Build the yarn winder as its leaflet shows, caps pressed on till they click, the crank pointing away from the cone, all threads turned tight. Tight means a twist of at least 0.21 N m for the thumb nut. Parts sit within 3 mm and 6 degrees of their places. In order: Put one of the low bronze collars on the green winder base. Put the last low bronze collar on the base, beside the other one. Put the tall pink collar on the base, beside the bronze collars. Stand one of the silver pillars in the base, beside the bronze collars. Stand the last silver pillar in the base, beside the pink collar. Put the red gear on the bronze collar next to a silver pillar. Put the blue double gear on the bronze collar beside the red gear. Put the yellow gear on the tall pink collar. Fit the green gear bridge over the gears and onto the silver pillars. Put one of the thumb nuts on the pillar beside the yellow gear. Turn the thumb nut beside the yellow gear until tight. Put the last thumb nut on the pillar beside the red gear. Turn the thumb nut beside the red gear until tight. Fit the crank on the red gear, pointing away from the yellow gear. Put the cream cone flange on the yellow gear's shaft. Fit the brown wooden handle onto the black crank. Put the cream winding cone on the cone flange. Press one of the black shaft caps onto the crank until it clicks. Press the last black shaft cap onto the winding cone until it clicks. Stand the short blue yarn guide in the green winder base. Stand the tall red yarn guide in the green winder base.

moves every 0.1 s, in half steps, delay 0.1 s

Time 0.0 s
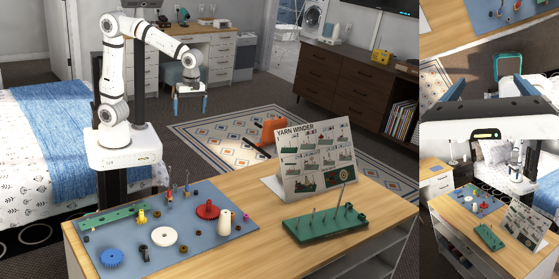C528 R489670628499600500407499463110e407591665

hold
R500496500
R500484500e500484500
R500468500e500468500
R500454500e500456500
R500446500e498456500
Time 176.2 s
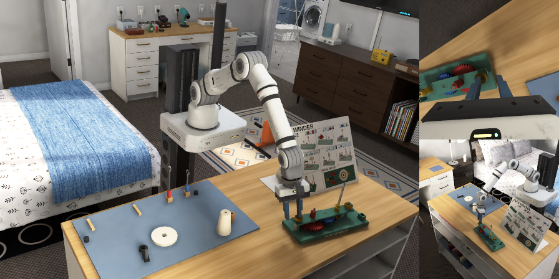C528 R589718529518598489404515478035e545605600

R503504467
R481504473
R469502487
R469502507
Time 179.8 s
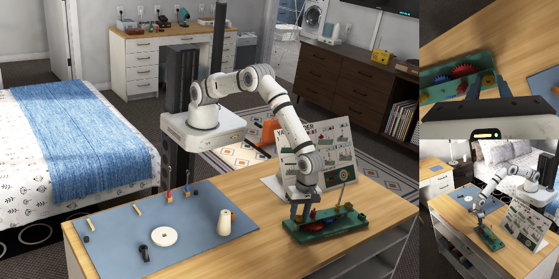C528 R593720529500600500402500478035e552615598

R500500500500500500464
hold
hold
hold
hold
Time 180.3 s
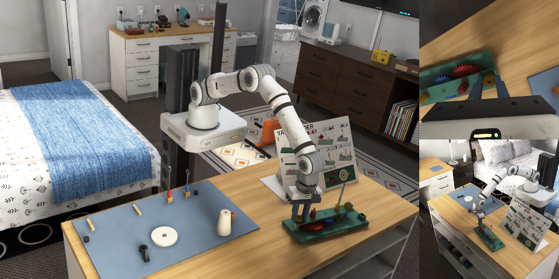C528 R594720529500600500402500478027e552615598

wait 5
R496498501500500500510
R496498501500500500509
hold
hold
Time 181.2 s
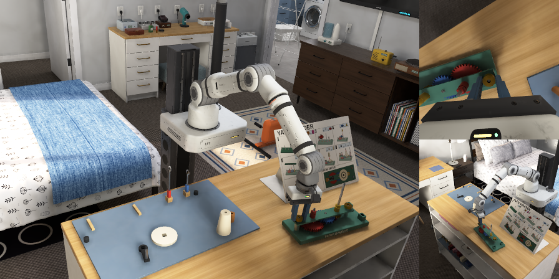C528 R593720529500600500402500479034e552615598

R500500500
hold
R500492500
R500476500
R498472498497500494500
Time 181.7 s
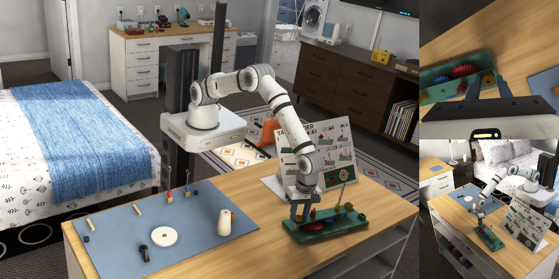C528 R593720529500600500402500479036e552615598

R497482494490500485500
R494494491484500476500
R492498491483500472500
R493502493486500478500
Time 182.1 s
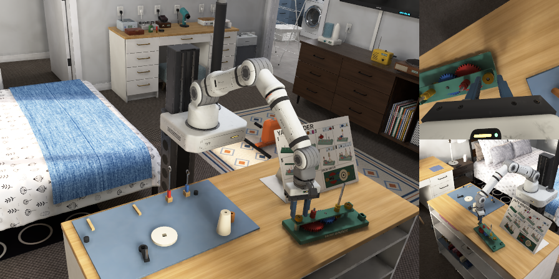C528 R593716528509599494403507478036e549609600

R497510496
R498514490
R496510476
R484504474
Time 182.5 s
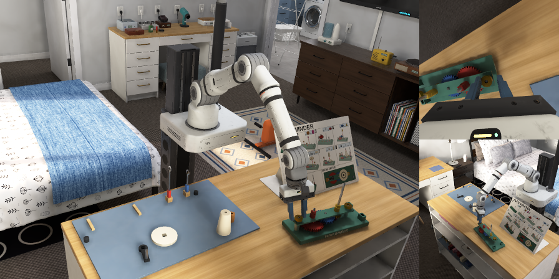C528 R592718527518598488404515477036e546606600

R473500484
R470500501
R475500518
R490500528
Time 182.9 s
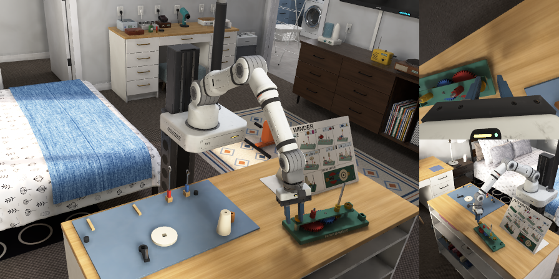C528 R588718524518598489404515478036e544607598

R511500531
R525500518
R531500501
R523500482
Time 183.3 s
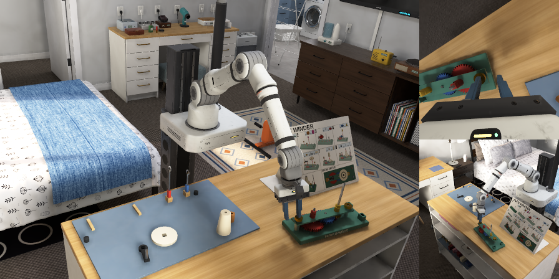C528 R589718529518598488404515477036e544605600

R509502470
R489502471
R473502482
R472500490
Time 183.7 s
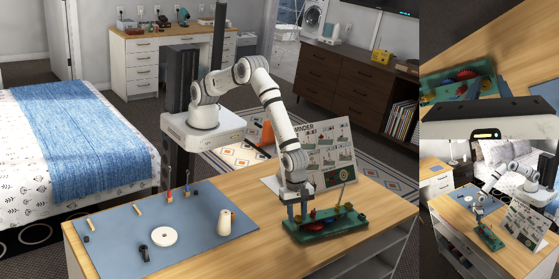C528 R591718524518598489404515478036e545608598

hold
hold
hold
hold
